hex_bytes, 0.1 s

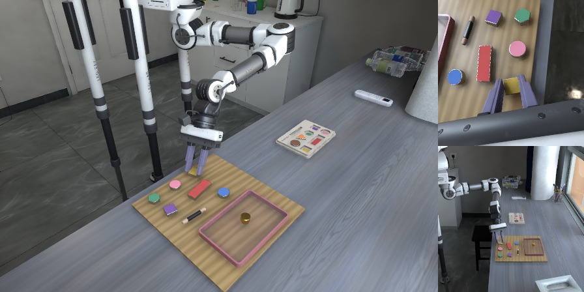R -71 552 642, -22 84 -51, -91 1 41, 27. Base. Camera 1362, 0 59 81, 100 0 0

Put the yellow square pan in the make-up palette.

8067B57848347FF7B0CEE800800800
